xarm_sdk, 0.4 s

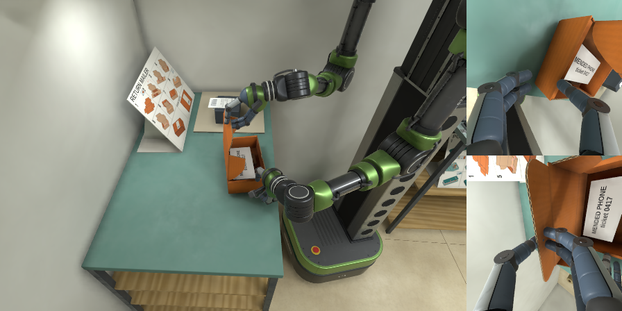R 571 -10 1100, 67 -6 -74, -74 7 -67, 0, tips 0 -9 146, 12 7 146, -12 7 146. L 494 138 923, 12 -53 -84, 23 -81 54, 39, tips 0 29 146, 12 -28 147, -12 -28 147. Base. Camera 673 651 1646, -11 -68 -73, -98 18 -2
right.set_servo_cartesian([571.1, -10.0, 1100.0, -137.9, 0.4, -95.3])
right.set_gripper_position(0)
right.move_thumb(0.0, -8.9, 145.5)
right.move_index(11.5, 7.0, 146.0)
right.move_middle(-11.5, 7.4, 146.4)
left.set_servo_cartesian([494.3, 138.5, 923.3, 147.3, 1.3, 14.9])
left.set_gripper_position(266)
left.move_thumb(0.0, 28.9, 145.5)
left.move_index(11.5, -27.5, 146.7)
left.move_middle(-11.5, -27.9, 146.5)
base.move(0.0, 0.0, 0.0)

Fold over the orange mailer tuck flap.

right.set_servo_cartesian([542.8, -7.4, 1080.1, -119.2, 0.3, -95.2])
right.move_thumb(0.0, 12.9, 132.4)
right.move_index(11.5, -9.7, 138.1)
right.move_middle(-11.5, -10.5, 137.3)
left.set_servo_cartesian([492.5, 137.8, 914.6, 148.8, 1.8, 15.1])
left.set_gripper_position(166)
left.move_thumb(0.0, 16.4, 143.5)
left.move_index(11.5, -27.0, 146.1)
left.move_middle(-11.5, -28.3, 146.6)
base.move(0.0, -0.1, 0.0)
